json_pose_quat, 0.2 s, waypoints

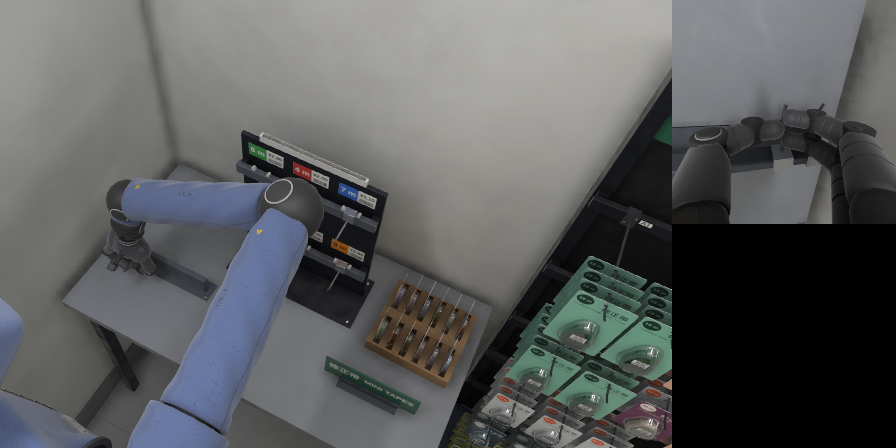R 609 278 46, 4 22 -97, -2 98 22, 0, tips 0 -11 158, 15 8 159, -15 8 160. Base. Camera 31 -493 1533, 53 20 -82, 45 -89 8
{"arm": {"position": [0.609, 0.278, 0.046], "rotation": [0.020, -0.006, 0.994, 0.110], "gripper": 0.000, "thumb": [0.000, -0.011, 0.158], "index": [0.015, 0.008, 0.159], "middle": [-0.015, 0.008, 0.160]}, "base": [0.000, 0.000, 0.000]}

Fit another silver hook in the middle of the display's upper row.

{"arm": {"position": [0.609, 0.278, 0.055], "thumb": [0.000, -0.009, 0.157], "index": [0.015, 0.007, 0.159], "middle": [-0.015, 0.007, 0.159]}, "base": [0.000, 0.000, -0.001]}
